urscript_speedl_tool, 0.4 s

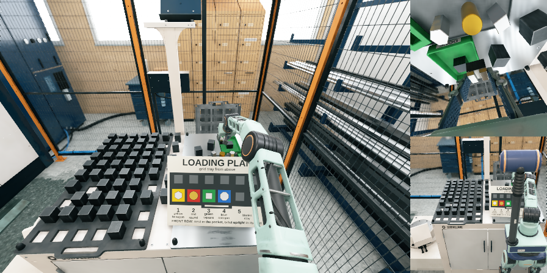R 118 586 890, -5 78 63, -100 0 -7, 44. Base. Camera 708, 0 54 84, 100 0 0

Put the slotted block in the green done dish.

speedl(in_tool([0.000, 0.000, 0.000, 0.00, 0.00, 0.00]), a=5)
rq_move(191)
set_base([-0.002, -0.100, 0.002])
